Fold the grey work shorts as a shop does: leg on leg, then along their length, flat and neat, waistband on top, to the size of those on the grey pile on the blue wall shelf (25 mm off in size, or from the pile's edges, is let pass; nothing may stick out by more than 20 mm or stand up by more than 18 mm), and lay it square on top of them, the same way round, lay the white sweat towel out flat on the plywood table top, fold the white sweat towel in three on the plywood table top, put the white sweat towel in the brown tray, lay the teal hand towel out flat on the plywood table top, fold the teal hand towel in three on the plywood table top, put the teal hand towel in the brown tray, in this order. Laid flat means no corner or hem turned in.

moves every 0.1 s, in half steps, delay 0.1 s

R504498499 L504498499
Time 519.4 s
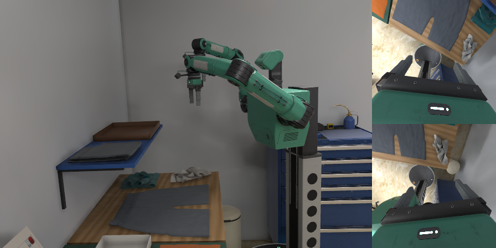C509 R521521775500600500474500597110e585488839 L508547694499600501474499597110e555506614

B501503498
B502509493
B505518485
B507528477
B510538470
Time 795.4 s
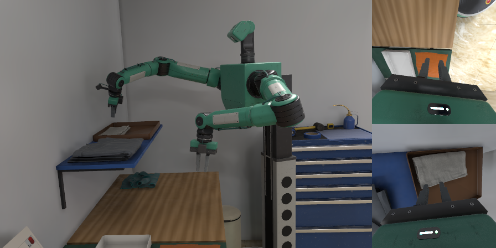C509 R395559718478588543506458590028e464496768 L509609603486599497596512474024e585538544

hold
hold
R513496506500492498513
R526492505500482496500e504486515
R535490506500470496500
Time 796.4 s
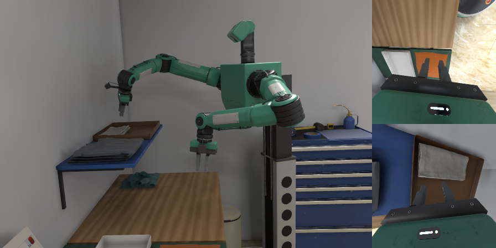C509 R406557719471589535474457587041e467491780 L509609603486599497596512474024e585538544

R548498506501462492500e512490536
R548498506501462492500
R548498506501462492500
R548498506501462492500
R548498506501462492500
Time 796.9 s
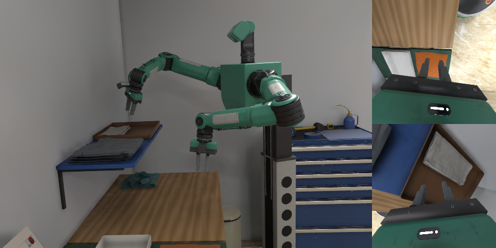C509 R418557719466591525443459571041e470489791 L509609603486599497596512474024e585538544

R548500506501462492500
R550502506501462492500e512498532
R552504506503462492500
R552506506503462492500
R552508506501462492500
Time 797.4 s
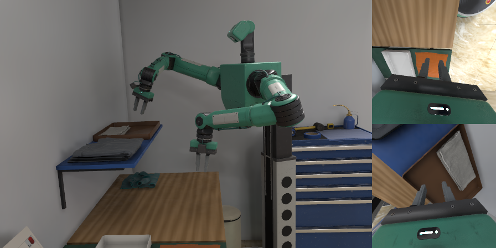C509 R430558720466593515419463546041e474489801 L509609603486599497596512474024e585538544

R552510506501462492500
R554514507501462492500
R552516506501462492500
R552518506501462492500e511510526
R549520508501462492500e511510524
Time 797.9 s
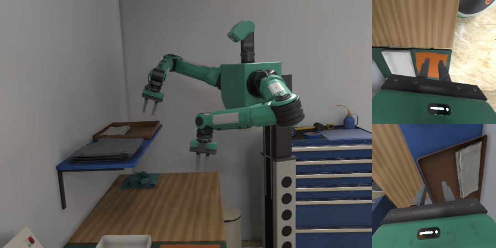C509 R443561721469595504406468514041e477492809 L509609603486599497596512474024e585538544

R547524508501462492500e509514523
R541528509501462492500
R539536509501462492500
R535550508501462492500
R533558508501464492500
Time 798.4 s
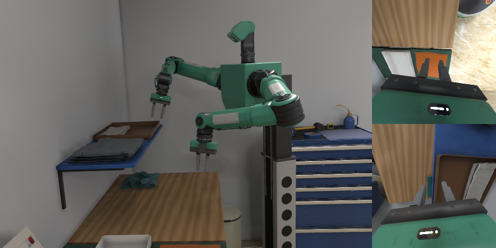C509 R455568723475597495405475480041e479496816 L509609603486599497596512474024e585538544

R527556507501470494500
R520544504500478496500
R510522503500488498500
R506506503
hold
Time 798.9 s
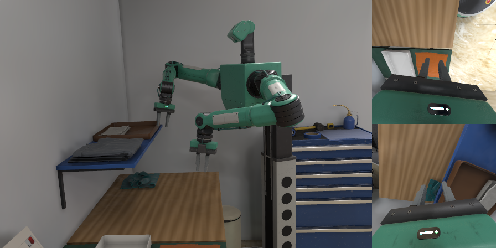C509 R460581724482598491411479458041e479503819 L509609603486599497596512474024e585538544

hold
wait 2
R500498500
R498498498e497492494
hold
hold
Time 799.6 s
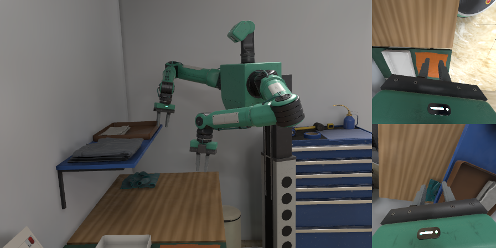C509 R460581724482598491411480458041e479503818 L509609603486599497596512474024e585538544

hold
hold
L501498506502502500500
L500498516506504501500
L499498528512506501500
L497496544518508500500
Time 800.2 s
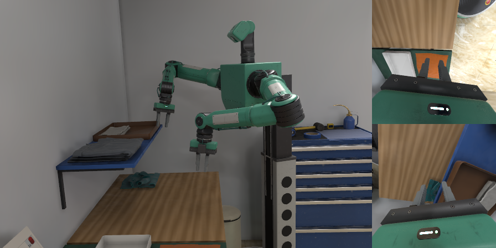C509 R460581724482598491411479458041e479502818 L509609605486599499595513473024e585538544

L495492560524512501500
L493486576532516504500e484502502
L491480588537516507500e484500502
L488470597543518507500e482502502
L487458607549518510500e479510506
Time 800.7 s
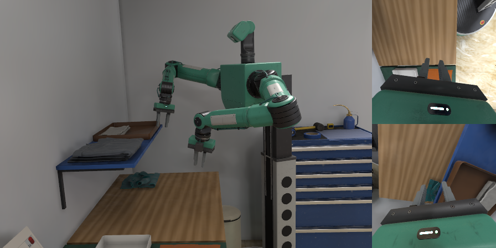C509 R460581724482598491411480458041e479502818 L507607621485596524592522467024e582539545

L482444613555516513500e477508505
L480432614557512515500e475508505
L474416614560508517500e473510507
L467400607564504520500e473510507
L458388596564496522500e471506507
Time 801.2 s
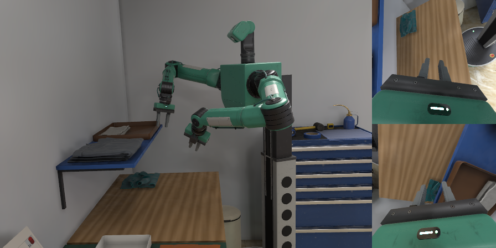C509 R460581724482598491411480458041e479502818 L501591650481572567583548472024e576541546

L448380582564488524500e469510508
L440376563562480522500e469512510
L428378542558472519500e469514510
L419388520552462516500e466512512
L413404499545454512500e468514512
